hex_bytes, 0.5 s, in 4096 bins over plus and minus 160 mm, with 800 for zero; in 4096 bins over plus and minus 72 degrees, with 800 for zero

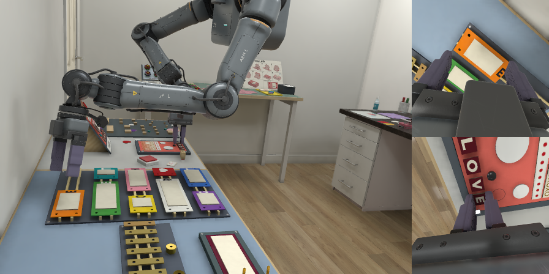R -72 433 1436, 0 100 0, -97 0 -25, 19. L -313 349 830, -5 95 -32, -65 21 73, 94. Base. Camera 1276, 3 27 96, 100 -10 0

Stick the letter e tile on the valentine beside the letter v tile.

8018018088008008009E6800800800800800800000800800800
